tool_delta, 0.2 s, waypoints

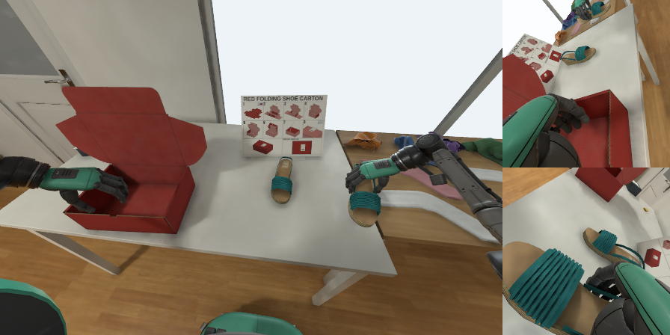R 388 479 383, 0 100 0, -98 0 20, 57, tips 15 9 125, 21 81 125, 4 80 125, -12 79 122, -27 80 109. L -407 395 276, 8 100 4, -91 8 -40, 66, tips 14 -6 124, 21 -87 125, 4 -87 125, -13 -88 121, -28 -89 109. Base. Head 7 39. Camera 1358, -1 69 73, 100 1 0

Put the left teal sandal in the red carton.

R511498468499501517485t502536493i500479496m500489497r501495499l500498500 L500500500500500500501t499500500i500500500m500500500r500500500l500499500 B500500500
